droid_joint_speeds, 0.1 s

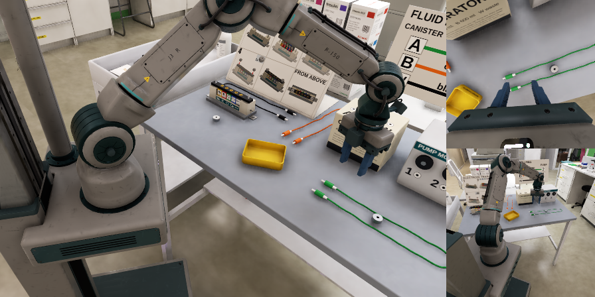R joints -16 46 -42 82 31 65 -49, 639 -98 107, 0 0 -100, 30 -95 0, 46. Torso joints 534. Base. Camera 162 -617 637, 20 75 -62, 97 -23 4

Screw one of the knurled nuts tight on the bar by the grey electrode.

[0.67, 0.32, 0.20, -0.74, -0.04, 0.26, -0.90, 0.58, -0.002, 0.000, 0.000, 0.00]
